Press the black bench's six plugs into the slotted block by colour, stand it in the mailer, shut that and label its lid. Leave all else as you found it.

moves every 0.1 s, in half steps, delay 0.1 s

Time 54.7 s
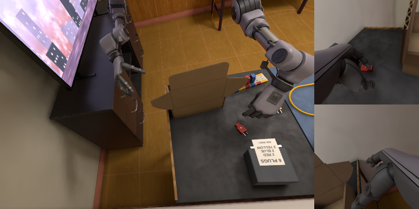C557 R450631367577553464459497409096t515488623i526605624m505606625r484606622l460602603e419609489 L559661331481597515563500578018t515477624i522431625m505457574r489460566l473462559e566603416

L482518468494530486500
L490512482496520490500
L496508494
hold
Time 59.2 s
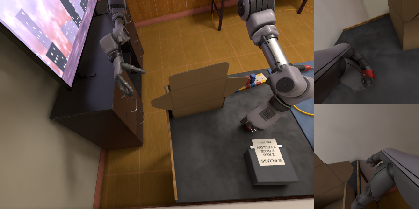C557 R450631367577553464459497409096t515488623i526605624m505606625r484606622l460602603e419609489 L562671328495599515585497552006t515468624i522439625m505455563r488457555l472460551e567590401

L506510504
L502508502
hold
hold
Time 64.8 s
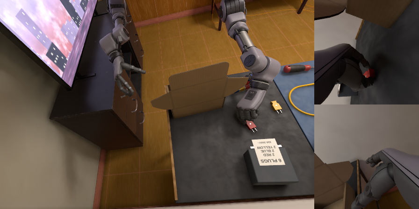C557 R450631367577553464459497409096t515488623i526605624m505606625r484606622l460602603e419609489 L562672330518582445587513548005t514468624i522439625m505456573r489460565l473462559e560616442

Lt503476491i498523489m500500497
Lm500500497r500500497
Lt506478492i498522491m500500497r500500497l500500498
Lt506479493i498521491m500500497l500500498
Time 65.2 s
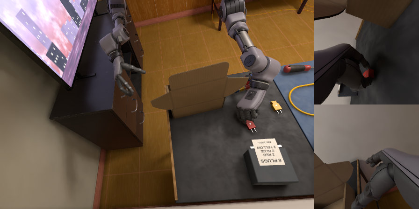C557 R450631367577553464459497409096t515488623i526605624m505606625r484606622l460602603e419609489 L562672330518582445587513548004t512467623i522440625m505456569r489460562l473462556e560616442

Lt506481493i498520492m500500497r500500497l500500498
Lt506483494i499517493m500500497l500499498
L500498500t505486495i499515494m500500497r500499497l500499498
L502494500t505487496i499514495m500500497l500499498
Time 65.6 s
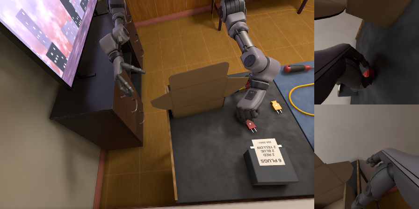C557 R450631367577553464459497409096t515488623i526605624m505606625r484606622l460602603e419609489 L562672330518582445587513548005t514467624i522440625m505456566r489460559l473461553e560616442

L504486504504496504500i499513495r500499498l500499498
L510480508508490512500m500499498r500499498
L518474516512482522500l500499499
L528472526518474532500
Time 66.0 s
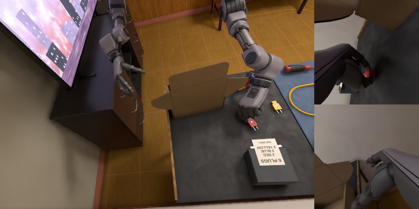C557 R450631367577553464459497409096t515488623i526605624m505606625r484606622l460602603e419609489 L565668333513587452580519556006t515468624i522439625m505455563r488458556l472460551e562616444

L535470538523468540500t503485496i499514495r500499499
L541468547525466546500
L545470557525462550500
L547472563525462550500
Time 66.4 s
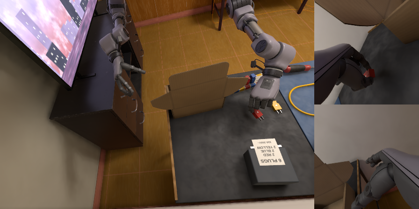C557 R450631367577553464460497409096t515488623i526605624m505606625r484606622l460602603e419609489 L573662343493595469555530578005t515468624i522439625m505455563r488457555l472460551e573616453

L545472567527462550500t503487496i499513495
L545472571527462550500t503488496
L543476573527462550500i499512495
L541482575527462550500i499512496
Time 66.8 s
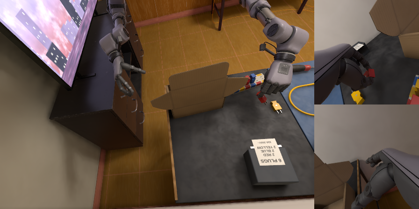C557 R450631367577553464460497409096t515488623i526605624m505606625r484606622l460602603e419609489 L580657357469593481525528593006t515468624i522439625m505455563r488457555l472460551e590612468

L537484573527460550500t503487496
L533488570527460550500t504484495i499515494
L527494566527462550500t504485495
L521498560527462550500i499515494
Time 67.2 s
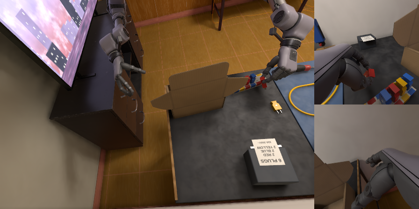C557 R450631367577553464460497409096t515488623i526605624m505606625r484606622l460602603e419609489 L586654372442580485490511599005t515468624i522439625m505455563r488457555l472460551e606602482

L513504550525464548500t503485495
L507510542523466544500
L504514532520472534500
L502516522514480526500
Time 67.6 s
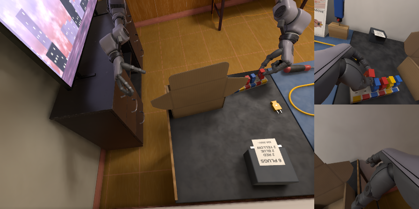C557 R450631367577553464459497409096t515488623i526605624m505606625r484606622l460602603e419609489 L587655381424562481467488594005t515468624i522439625m505455563r488457555l472460551e611595490

L500512510508488516500
L500510504
hold
hold
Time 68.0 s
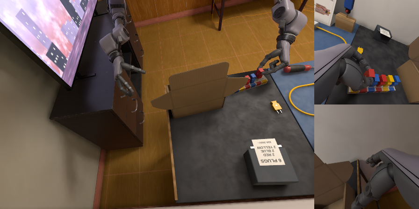C557 R450631367577553464459497409096t515488623i526605624m505606625r484606622l460602603e419609489 L587657382421557479463482591005t515468624i522439625m505455563r488457555l472460551e611595491

hold
L500504500
L498508502
L498510502
L498510500
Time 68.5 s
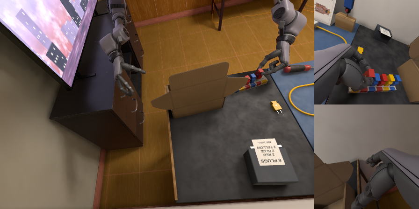C557 R450631367577553464459497409096t515488623i526605624m505606625r484606622l460602603e419609489 L587658382421557479463482591005t515468624i522439625m505455563r488457555l472460551e610595491

L500510500
L500508500
hold
hold
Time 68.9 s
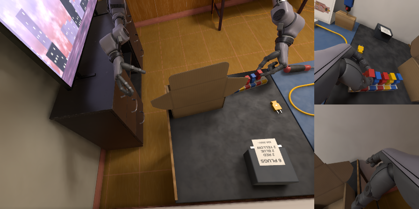C557 R450631367577553464459497409096t515488623i526605624m505606625r484606622l460602603e419609489 L586659382421557479463482591005t515468624i522439625m505455563r488457555l472460551e609596491

hold
L500502500
L500506500
L500510502
L498514502498502500500t504484495i499515494
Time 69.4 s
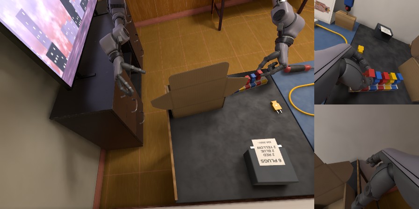C557 R450631367577553464459497409096t515488623i526605624m505606625r484606622l460602603e419609489 L587660382421557479463482591005t515468624i522439625m505455563r488457555l472460551e609597490

L496516504
L498518504498502498500
L498520506498502498500
L496520506498502500500t503483494i499516494
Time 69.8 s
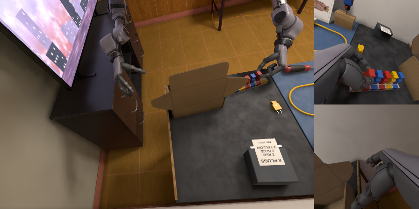C557 R450631367577553464459497409096t515488623i526605624m505606625r484606622l460602603e419609489 L587663382421557479464485592005t516468624i522439625m505455563r488457555l472460551e607598490

L498518506
L496520508500502498500t502481493i499517493
Lt500480493i498518493
Lt500479492i498519492
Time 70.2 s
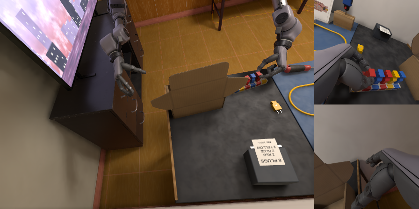C557 R450631367577553464459497409096t515488623i526605624m505606625r484606622l460602603e419609489 L586663382421557478465487593006t517469624i522440624m505455563r488457555l472460551e607598489

Lt500477492i498520492
Lt501477492
Lt501482494i499516494
L496518508504500500500t500494498i500505498
Lt500501500i500499500
L496514508504498500500
L496510508i500498500
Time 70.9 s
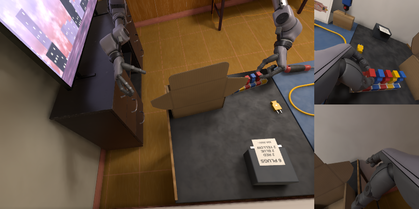C557 R450631367577553464459497409096t515488623i526605624m505606625r484606622l460602603e419609489 L586663382420557479465486593008t517470624i522440624m505455563r488457555l472460551e608598489

L496506506506498500500t499500500
L496502504506498500500t499503500i500496501
L498498502506498500500t499505500i500495501
L498492500504498500500i501495501
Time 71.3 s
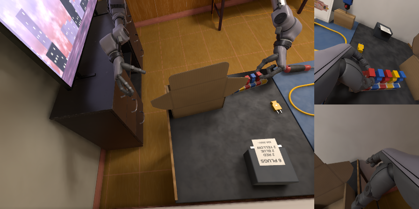C557 R450631367577553464459497409096t515488623i526605624m505606625r484606622l460602603e419609489 L586663382421557479464484592011t517472624i522437624m505455563r488457555l472460551e607598490

L498484498t500502500i500496501
L498476496498502496500i500498500m500500501r500500501l500500501
L500472492492508486500t499500500i500499500m500501505r500501505l500501504
L502468488486514478500t499501500i500499500m500500506l501502505
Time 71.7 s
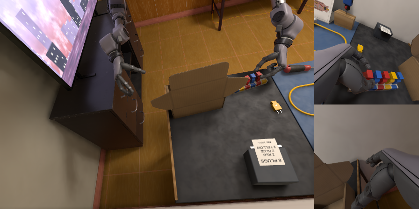C557 R450630367577553464459497409096t515488623i526605624m505606625r484606622l460602603e419609489 L586659382423560480465486593016t516475624i522433625m505456564r488458557l472460552e609597490

L502468482478522468500m500500506r500501505l501502506
L502470478473530458500i500499500m500500506r500501505
L500476474469532454500m500501505r500501505l500500503
L502484472467534454500r500501504
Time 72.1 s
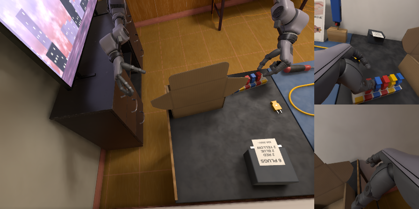C557 R450631367577553464459497409096t515488623i526605624m505606625r484606622l460602603e419609489 L587653377438576481483511598017t516476624i522432625m505456572r489459564l473462558e610596489

L502490470467534452500l500500501
L504494468467534452500m500500501
L504502470469532452500
L506508470469532452500
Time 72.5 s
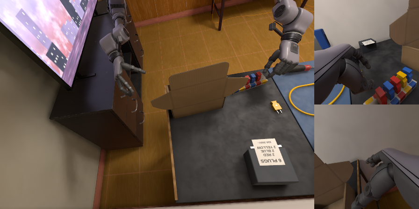C557 R450631367577553464459497409096t515488623i526605624m505606625r484606622l460602603e419609489 L588652372458587475510532594017t516476624i522432625m505457574r489460566l473462559e608599485

L506512470467534452500
L504514472467534452500
L506518472467534450500
L504520470467534450500
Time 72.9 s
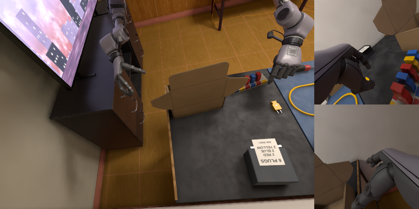C557 R450631367577553464459497409096t515488623i526605624m505606625r484606622l460602603e419609489 L591655364485590459549543576017t516476624i522432625m505456574r489460566l473462559e605603480

L504524472469534452500
L504524472467534452500
L504524476469534452500
L502524478469532452500
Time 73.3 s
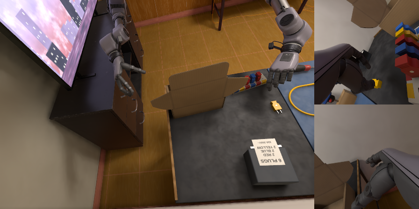C557 R450631367577553464459497409096t515488623i526605624m505606625r484606622l460602603e419609489 L592660358502580440578536551017t516476624i522432625m505456574r489460566l473462559e602606474

L502522478471530456500
L500518482475526462500
L502512488482518474500
L502508494488512482500
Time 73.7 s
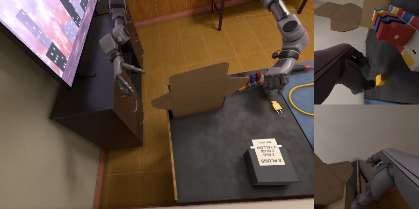C557 R450631367577553464459497409096t515488623i526605624m505606625r484606622l460602603e419609489 L593663354510567427593521531017t516476624i522432625m505456574r489460566l473462559e599608470

hold
hold
hold
L500506498
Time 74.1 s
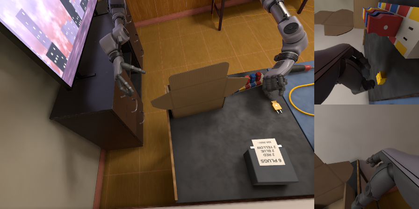C557 R450631367577553464459497409096t515488623i526605624m505606625r484606622l460602603e419609489 L593663353510564424595517527017t516476624i522432625m505456574r489460566l473462559e599608470

L500512494
L500522490500502500500
L500530486
L502532484
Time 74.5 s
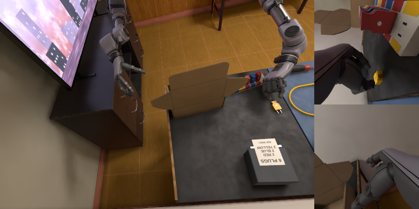C557 R450631367577553464459497409096t515488623i526605624m505606625r484606622l460602603e419609489 L593668351510564424595517526017t516476624i522432625m505456574r489460566l473462559e597609466

L502530486
L502522490
L500514494
hold
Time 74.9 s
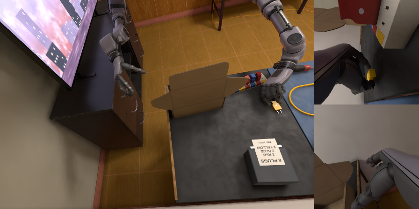C557 R450631367577553464459497409096t515488623i526605624m505606625r484606622l460602603e419609489 L594672349510564424595517526017t516476624i522432625m505456574r489460566l473462559e595610462

hold
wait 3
L502500502
hold
hold
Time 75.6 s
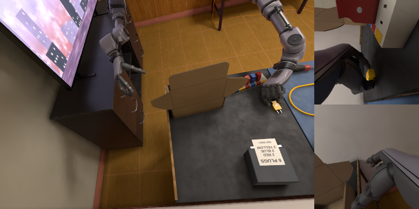C557 R450631367577553464459497409096t515488623i526605624m505606625r484606622l460602603e419609489 L594672349510564424595517527017t516476624i522432625m505456574r489460566l473462559e595610462

hold
Lt499499500
Lt500496500i500504500
Li499507500
Li500503500
Lt500497500i500504500
